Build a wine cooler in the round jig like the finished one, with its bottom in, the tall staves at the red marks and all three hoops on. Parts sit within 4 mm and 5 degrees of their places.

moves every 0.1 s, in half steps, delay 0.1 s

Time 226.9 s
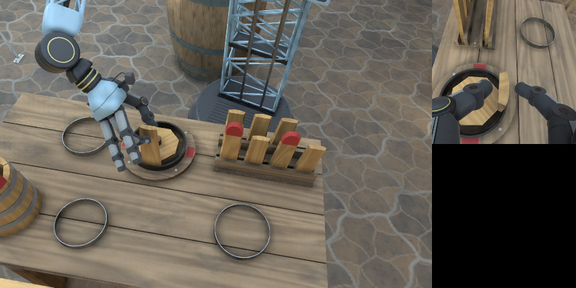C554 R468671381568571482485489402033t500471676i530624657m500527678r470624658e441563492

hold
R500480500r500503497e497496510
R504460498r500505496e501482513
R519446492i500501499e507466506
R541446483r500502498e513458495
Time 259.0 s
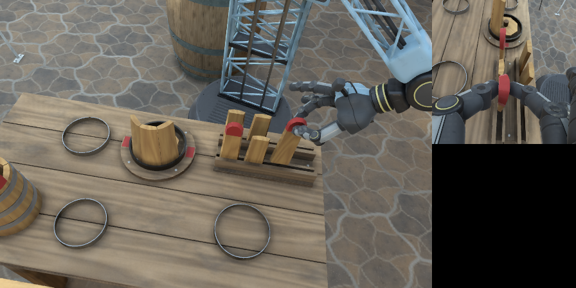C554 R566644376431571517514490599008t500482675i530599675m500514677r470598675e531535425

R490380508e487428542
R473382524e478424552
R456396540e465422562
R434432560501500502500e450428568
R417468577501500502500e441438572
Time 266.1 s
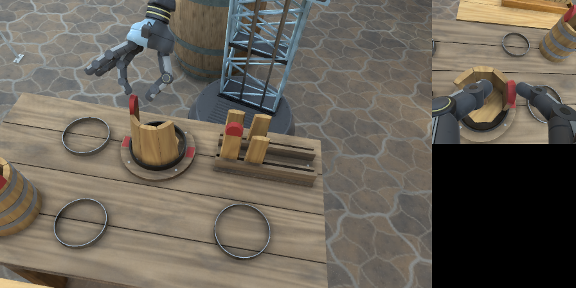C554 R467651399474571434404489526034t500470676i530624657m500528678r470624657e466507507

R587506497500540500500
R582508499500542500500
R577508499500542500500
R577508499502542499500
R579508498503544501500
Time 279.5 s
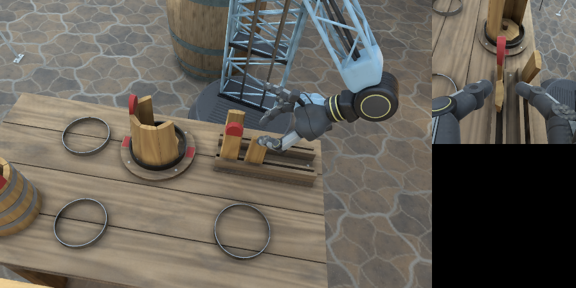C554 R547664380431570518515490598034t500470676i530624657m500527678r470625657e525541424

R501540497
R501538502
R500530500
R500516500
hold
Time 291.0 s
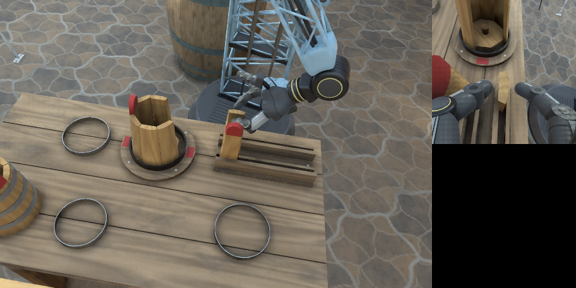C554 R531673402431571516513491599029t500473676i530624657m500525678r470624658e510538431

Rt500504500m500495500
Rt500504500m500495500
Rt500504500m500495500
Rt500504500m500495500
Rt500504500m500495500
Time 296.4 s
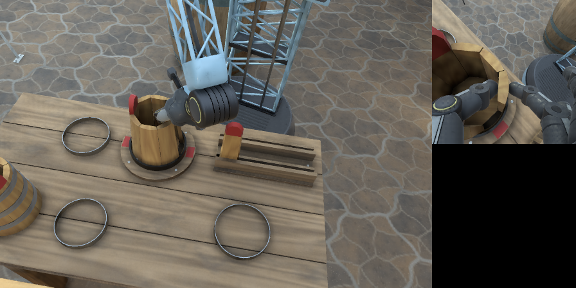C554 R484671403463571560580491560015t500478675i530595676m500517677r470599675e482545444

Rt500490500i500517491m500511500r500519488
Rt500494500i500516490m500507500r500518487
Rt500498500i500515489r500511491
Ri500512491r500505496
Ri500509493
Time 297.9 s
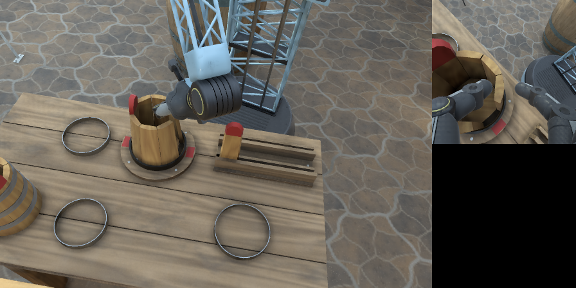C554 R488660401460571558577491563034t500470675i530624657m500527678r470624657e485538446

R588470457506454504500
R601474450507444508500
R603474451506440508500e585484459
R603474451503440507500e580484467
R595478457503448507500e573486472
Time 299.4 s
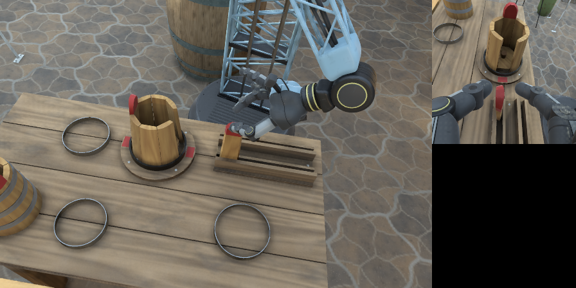C554 R528652381424563518516490598034t500470675i530624657m500527678r470624657e517534430

R502536499
R499540498
R500536500
R500528500
R500516500
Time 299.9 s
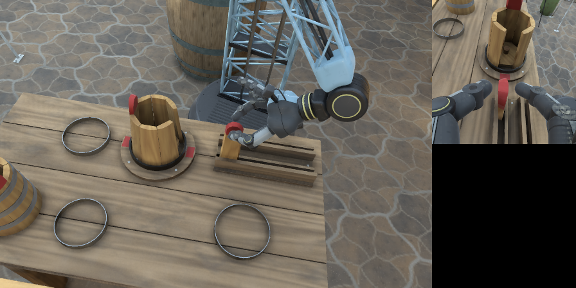C554 R528662381424562517514490599034t500470675i530624657m500527678r470624657e518540427

R500506500
hold
Rt500502501m500498501
Rt500504501m500496501
Rt500504500m500496500
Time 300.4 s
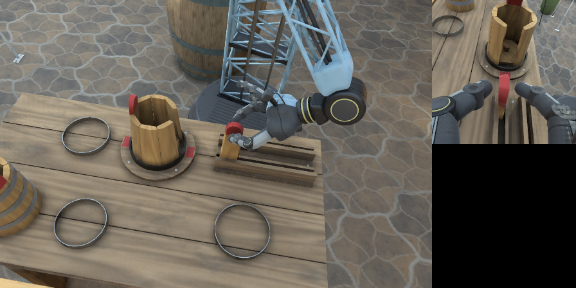C554 R528663381424562517514490599031t500471676i530624657m500526678r470624657e518541427

Rt500505500m500494500
Rt500506500m500494500
Rm500495500
Rt500505500m500494500
Rt500505500m500494500
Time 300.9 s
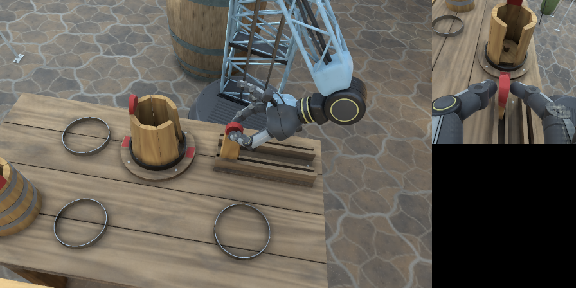C554 R528663381424562517514490599016t500478676i530624657m500518678r470624657e518541427

Rt500505500m500494500
Rt500501499m500498499
Rt500508496i500497503m500487494r500497503
Rt500515493i500493506m500476488r500493506
Rt500521491i500493506m500469484r500493506
Rt500520491i500492506r500492506
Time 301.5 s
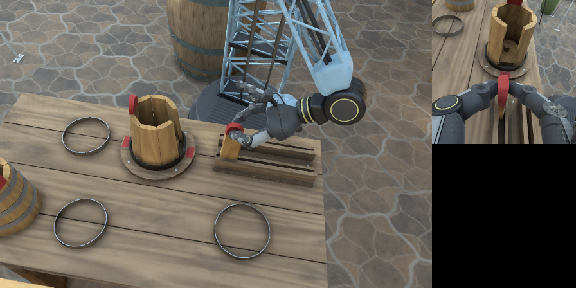C554 R528663381424562517514490599009t500482675i530620661m500514678r470620661e518541427

Ri500492506r500492506
Ri500492506r500492506
Ri500492505r500492505
Ri500492505r500492505
Ri500493504r500492505
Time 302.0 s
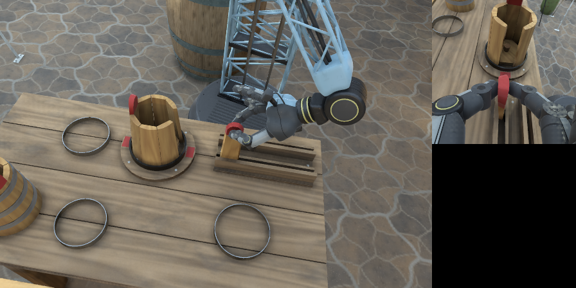C554 R528663381424562517514490599008t500482675i530608670m500514677r470608670e518541427

R500490500i500492504r500492505
R500472500
R500454500i500494503e492470518
R501438502i500495502e490460523
R489438505500508500500
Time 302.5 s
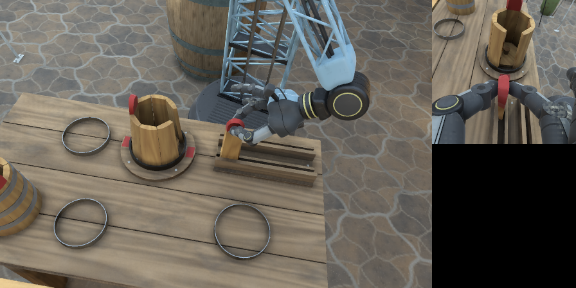C554 R528656381424563517514491599008t500482675i530598675m500514677r470599675e517535430

R471448508498526501500
R456466509498544501500
R451484507500558500500
R454496508500564500500
R454500508501564502500e488524492
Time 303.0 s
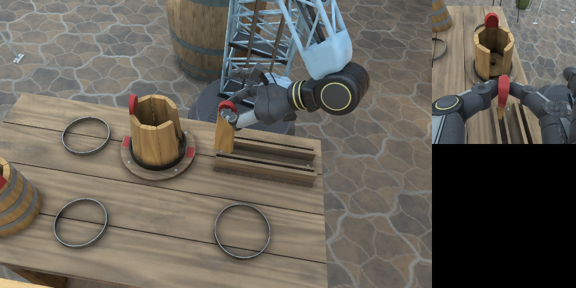C554 R519646383435563542548492587008t500482675i530595676m500514677r470599675e511535432

R453502511501564502500e487524495
R453502511501566502500
R448502510501566502500
R449500512498564501500
R451502513498564501500
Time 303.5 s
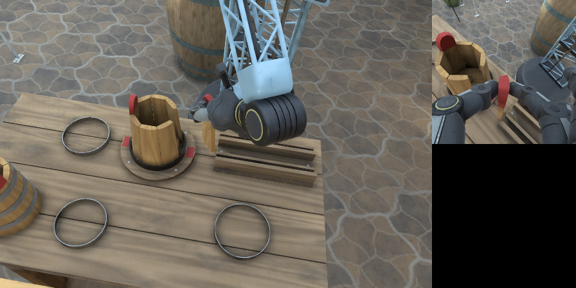C554 R507646386471562572590493543008t500482675i530595676m500514677r470599675e502543433

R451502513501564502500
R448506515503562501500e430534529
R446506516500558500500e424532536
R446510516500542500500
R457514511500520500500
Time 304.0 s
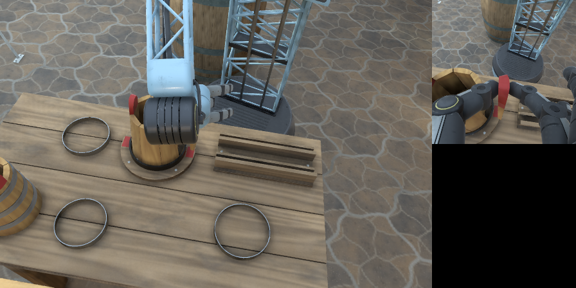C554 R494648390514563577599494487008t500482675i530595676m500514677r470599675e485550440

R476514505
R488508503
hold
hold
hold
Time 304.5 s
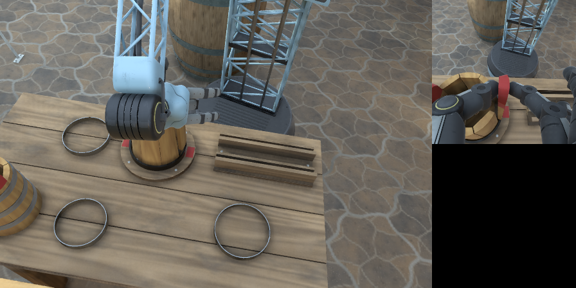C554 R489650391518562576598494482008t500482675i530595676m500514677r470599675e483552441

R494506500500498500500
R486512502499496498500
R488520503
R494522502500498500500
R500514500
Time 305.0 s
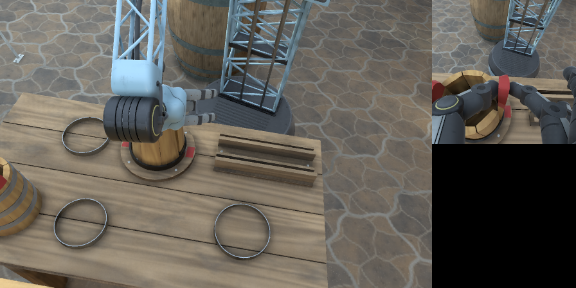C554 R487653391517562576598493484008t500482675i530595676m500514677r470599675e482555440

hold
hold
hold
hold
R496508502499502498500
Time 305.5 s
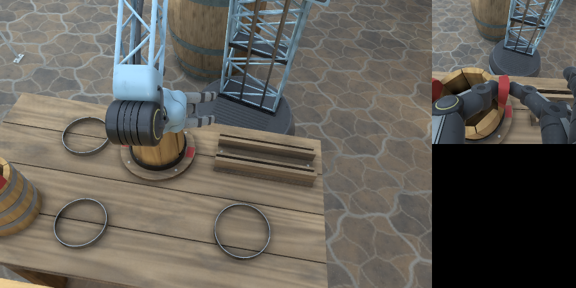C554 R487654391516562576599493485008t500482675i530595676m500514677r470599675e482555440

R494518502
R493524503499502498500
R496522502498500496500
R496520502
R496520502499500498500
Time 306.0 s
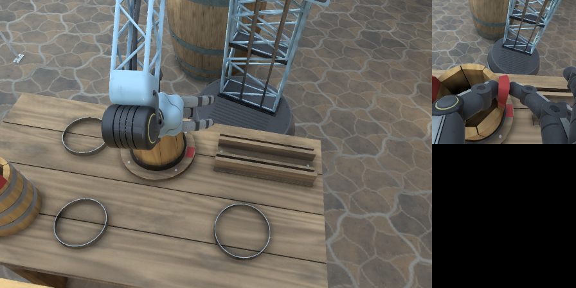C554 R485660392518563576598491484008t500482675i530595676m500514677r470599675e481559440

R498512501
hold
hold
Rt500518492m500471485
R500504500t500509497m500485494
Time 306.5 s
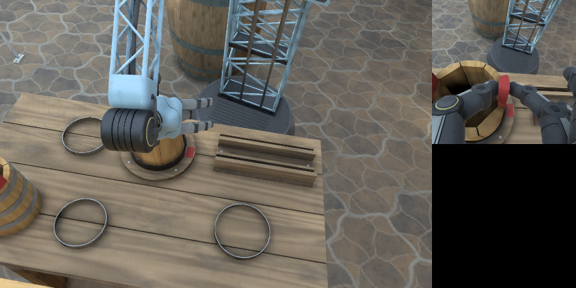C554 R485661392519562576598490484009t500482675i530595676m500514678r470599675e480560440

Rt500499500m500499500
Rm500501500
hold
Rt500499500
Rm500500499
Rt500495500i500504498m500505500r500503498
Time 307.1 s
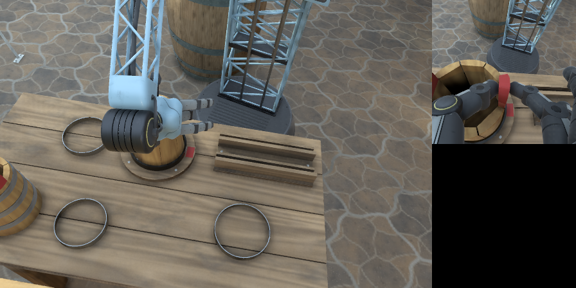C554 R485662392519563576598490484014t500479675i530595676m500517678r470599675e480560440

Rt500489500i500515492m500512500r500514491
Rt500489500i500520488r500515490
Rt500494500i500519488m500507500r500516489
Ri500515489m500502500r500513490
Rr500510492
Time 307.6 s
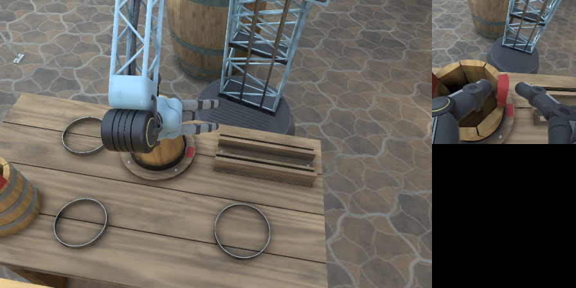C554 R485662392519563576598490484035t500470675i530618662m500528678r470618662e480560440

Ri500506495
hold
Rr500502499
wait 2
R500492500
R500478500
R500462500
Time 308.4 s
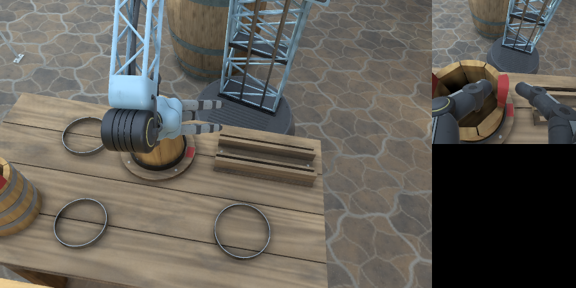C554 R485661392519563576598490484035t500470675i530624657m500528678r470625657e480559440

R500448500t500499500m500501500
R509440490500494500500t500496500m500505500
R524438475500484500500t500492500m500508500
R539456458500468500500t500490500m500510500
R548480448501454502500t500488500m500511500
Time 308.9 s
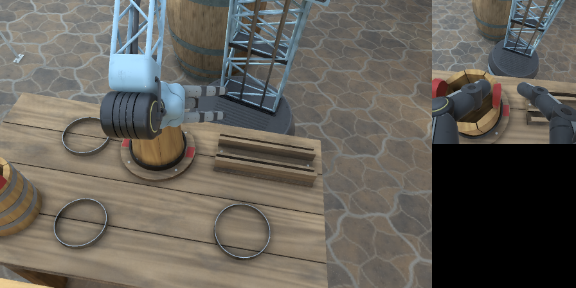C554 R488646388512563576599490492045t500465676i530624657m500533678r470625657e487551438

R550500447499446503500t500488500m500511500
R549510450499444503500t500488500m500512500
R546512453499444503500t500488500m500512500
R545514456499442503500t500488500m500512500e581484465
R545514456498442501500t500488500m500511500e580474474
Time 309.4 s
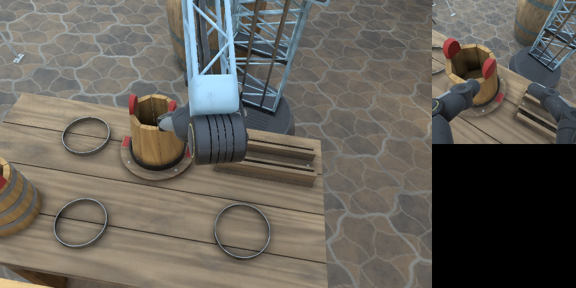C554 R500647374473564572591491541080t500448676i530624657m500551678r470625657e507551427

R547514457496442502500t500488500m500511500e564478482
R543514457496442502500t500488500m500511500
R543512457496444500500t500488500m500511500
R545512456497444499500t500488500m500511500
R542514459497444499500t500487500m500511500
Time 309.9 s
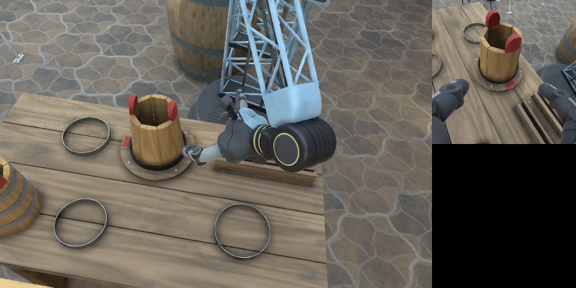C554 R512650362440565547556493582114t500431676i530624657m500568678r470625657e521545423

R542514459496444500500t500488500m500511500
R542512459496442500500t500488500m500511500
R540514460497442499500t500487500m500511500
R538516461497444499500t500490500m500509500
R538520461497444497500t500494500
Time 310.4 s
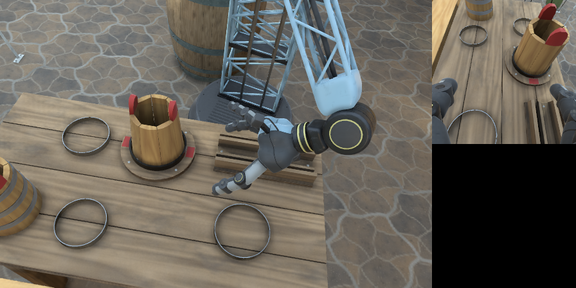C554 R523654350425565508506494600152t500411676i530624657m500587678r470625657e528539424

R536524461497444497500m500502500
R531530466497444497500t500499500
R528538469498444496500
R524544473498442496500e475496508
R519550477498442496500
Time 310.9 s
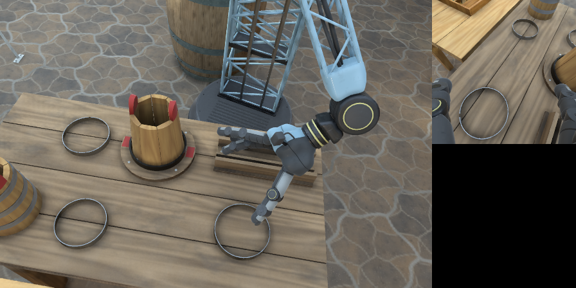C554 R532663339432567468454496589152t500407676i530624657m500591678r470625657e527535426

R513556484498444496500
R508558488498444496500
R506560493498442496500
R499564498498444496500
R496568500500446496500e424540510
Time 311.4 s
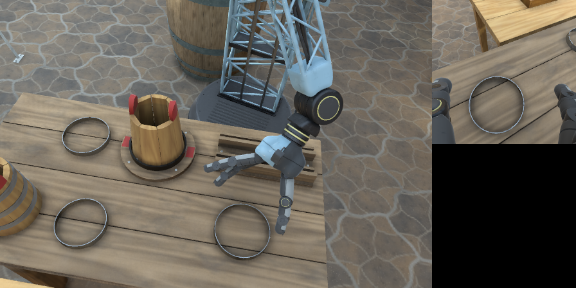C554 R537680334463567436412497548152t500407676i530624657m500591678r470625657e516539428

R492574501500450496500
R491576504500462496500
R493572505498476496500
R496558502
R496542500499498498500
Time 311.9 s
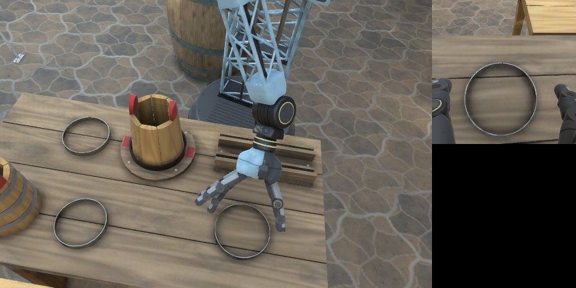C554 R537697334485568429402499520152t500407676i530624657m500591678r470625657e502554428

R496524500
R498510501
R498502501
hold
hold
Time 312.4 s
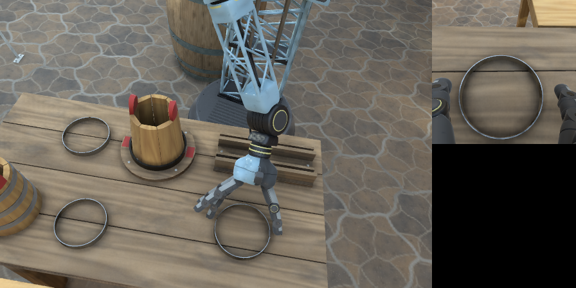C554 R536702334485568428402499520152t500407676i530624657m500591678r470625657e501557427

R502504506
R508510514
R509520516
R506530508
R502536504500498500500
R501532502
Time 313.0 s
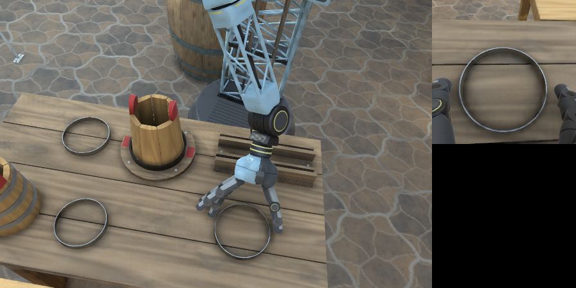C554 R537707337485568429402500520152t500407676i530624657m500591678r470625657e501562426

R500520500
R500508500
hold
Rr500499501
hold
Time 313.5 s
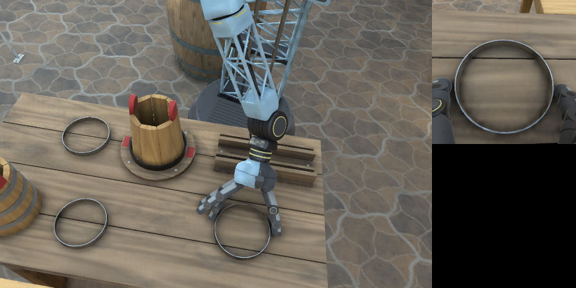C554 R538710337485568429402498519152t500407676i530624657m500591678r470626656e502564425

Rt500504500m500496500
Rt500505500m500495500
Rt500505500
Rt500504500m500496500
Rt500505500m500496500
Rt500501500m500499500
Rt500510504i500497503m500484505r500496503
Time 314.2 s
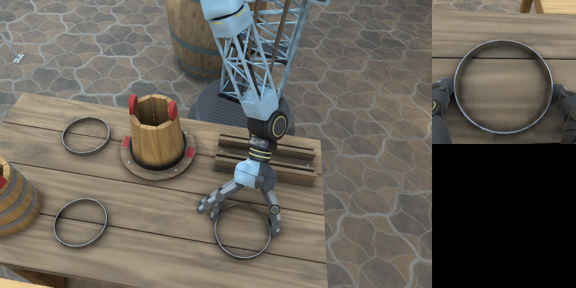C554 R538710337485568429402498519149t500413675i530624657m500585678r470626656e501564425

Rt500520506i500493506m500467506r500493506
Rt500528506i500493506m500456505r500493506
Ri500492506r500493506
Rt500529506i500492506r500493506
Rt500528505i500492506
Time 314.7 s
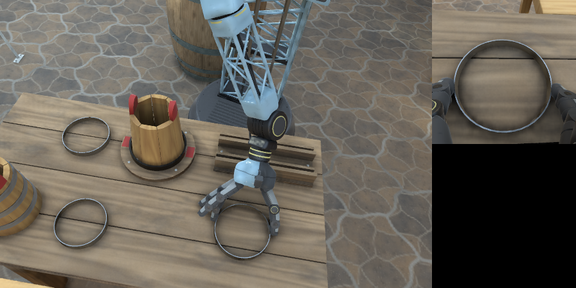C554 R537710337485568429402498519145t500414677i530614665m500582679r470624657e501564425

Ri500492505r500493506
Ri500492505
Ri500492505m500457504r500493506
R502492499i500492504
R502474499
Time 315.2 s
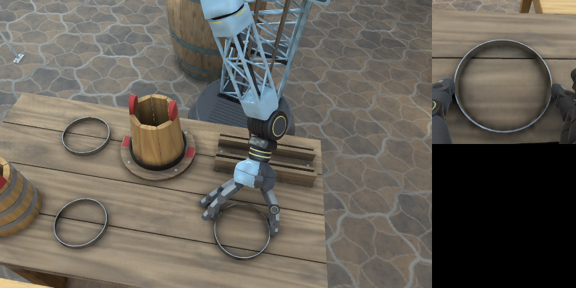C554 R537710337485569429402498519145t500414677i530602673m500582679r470622659e501563425

R502444499i500496502r500492506
R500418500i500495502r500492506
R500394500499502498500r500492506
R498380501499506498500r500492505
R497372503499506498500r500492505
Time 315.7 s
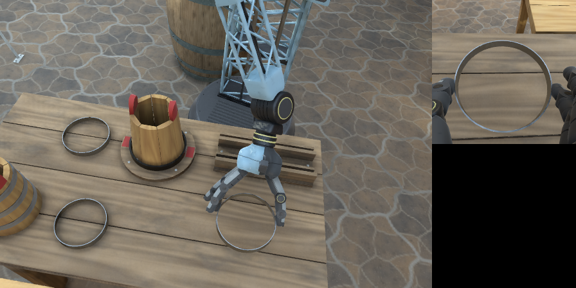C554 R537686337485568428402500521145t500414677i530595676m500582679r470610669e503542432

R494370507499506498500r500492505
R480376521499506498500r500492505
R460386540499506498500
R440408559499506498500
R424432574499506498500
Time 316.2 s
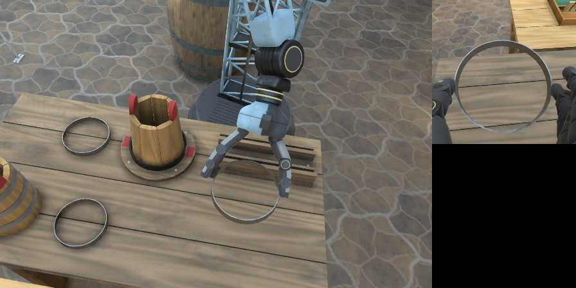C554 R529655345482568429404502527145t500414677i530594676m500582679r470599675e504514450

R416456584499506498500
R410470591499506498500
R411476593498506496500
R410478591498506496500
R412478590499508498500
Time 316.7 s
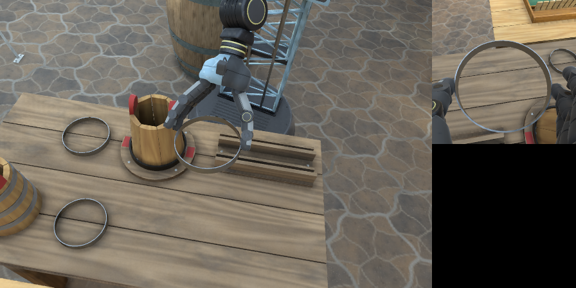C554 R502645372479567429406505533145t500414677i530594676m500582679r470599675e491501474

R413478588499508498500e483462580
R415478587499506498500e511454569
R413478589499506498500e529452561
R416490586e514468555
R425510576500504500500e478494548
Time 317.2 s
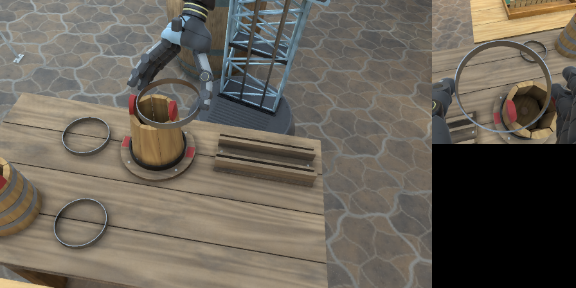C554 R481641393477567430407507537145t500414677i530594676m500582679r470599675e492491494

R445528555e458516530
R471538529e458526504
R491530510e474524489
R500514500e490512491
R502502499e500502496
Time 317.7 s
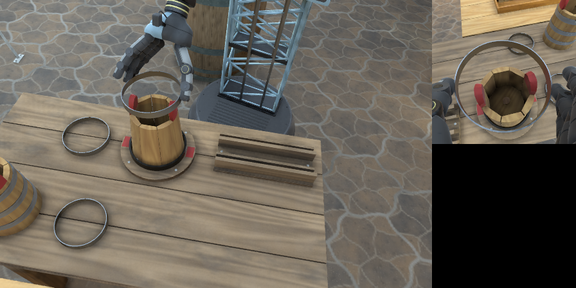C554 R473648401476567430408507538145t500414677i530594676m500582679r470599675e483495496

Re502500499
hold
R498508501
R498522501498500501500
R498538501
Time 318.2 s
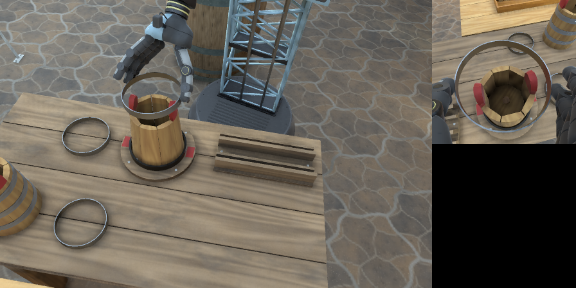C554 R473650401476567430408507538145t500414677i530594676m500582679r470599675e481498495

R496552502
R499560503498502501500
R500564500
R500566500
R500566500e465560462
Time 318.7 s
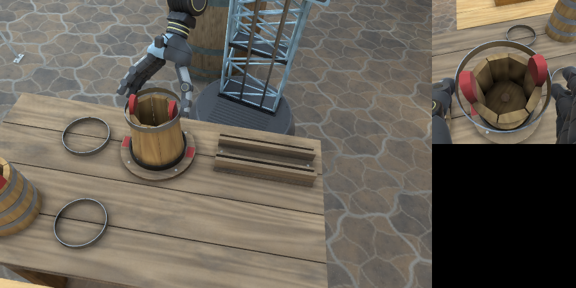C554 R473667401475566429408507539145t500414677i530594676m500582679r470599675e470513487

R501566502
R503568501
R500566500
R500566500
R501560502
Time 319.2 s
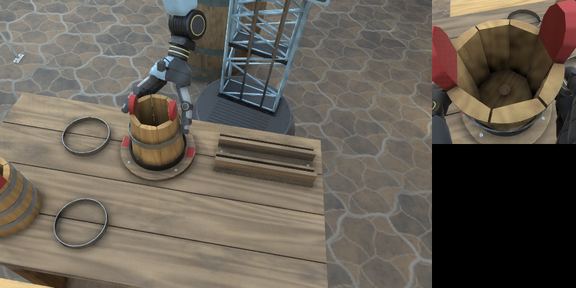C554 R473687401475566429408507539145t500414677i530594676m500582679r470599675e461531478

R501550502
R500536500
R499526498
R502520499
R502518499
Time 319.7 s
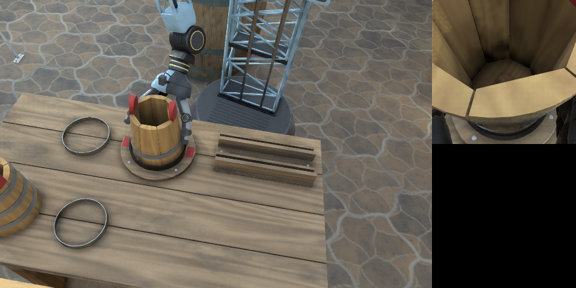C554 R473695401475566429408507539145t500414677i530594676m500582679r470599675e457541475

R501518497
R501518497
R498518496
hold
hold
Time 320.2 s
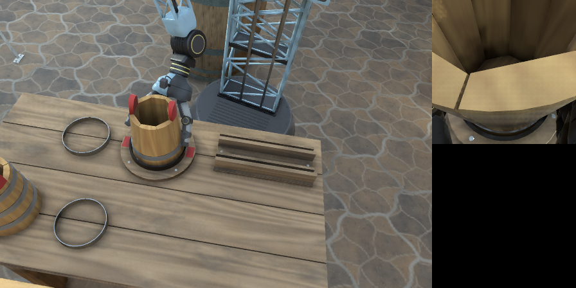C554 R473697402474566429408506539145t500414676i530594676m500583679r470599675e456544474

hold
R501508497t500514503m500478504
R501504497t500500501m500500501
R499504498t500499500m500501500
hold
Rt500499500
Rm500500501
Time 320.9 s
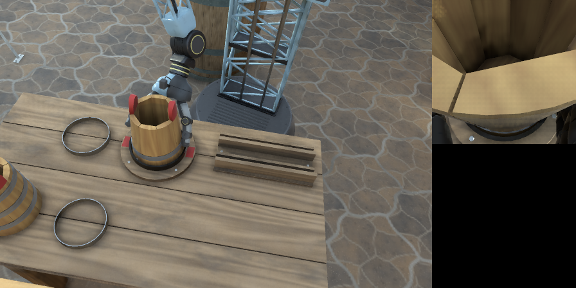C554 R473698401475566429408507539150t500412676i530594676m500585678r470599675e456544474

Rt500496501i500502499m500503501r500502499
Rt500495500i500515492m500505500r500513492
R503496501t500497500i500517491r500514491
R503482501i500516490r500514491
R501462502t500501500i500515489r500513490
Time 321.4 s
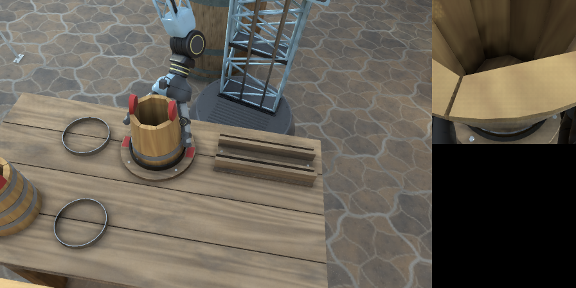C554 R473697402475566429408507539152t500406676i530609669m500591679r470611668e456542475

R500438504i500513491r500511491
R503420507r500505496
R503404507i500505496r500505496
R502394506r500505496
R500392506
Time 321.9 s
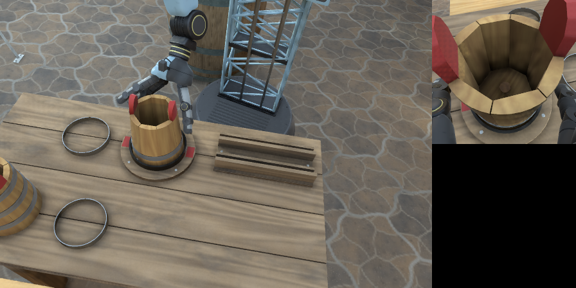C554 R473676403475566429408507539152t500407676i530624658m500591678r470622659e466519484

R499394507
R484396509e567402563
R459398510
R428414510503502501500
R398446509503508501500
